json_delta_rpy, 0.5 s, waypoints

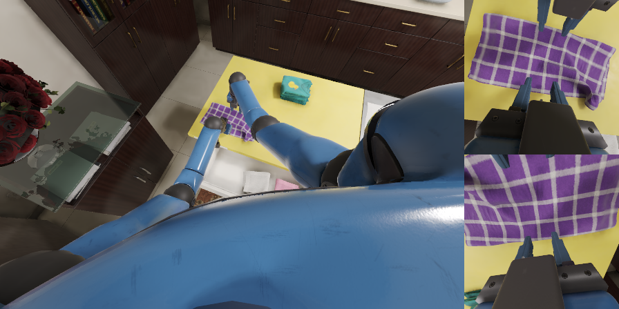R 660 -239 860, 10 -4 -99, 66 75 3, 40. L 563 -146 859, 42 -34 -84, -66 -75 -2, 40. Base. Camera 63 -19 1637, 40 -13 -91, -31 -95 0

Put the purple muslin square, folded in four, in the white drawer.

{"right": {"position": {"x": 0.3, "y": 2.7, "z": -22.5}, "rotation": {"roll": -0.9, "pitch": 1.3, "yaw": -0.7}}, "left": {"position": {"x": 3.8, "y": -2.9, "z": -20.0}, "rotation": {"roll": 0.8, "pitch": 0.3, "yaw": -0.6}}, "base": {"forward": 0.1, "left": 0.0, "turn_left": 0.0}}
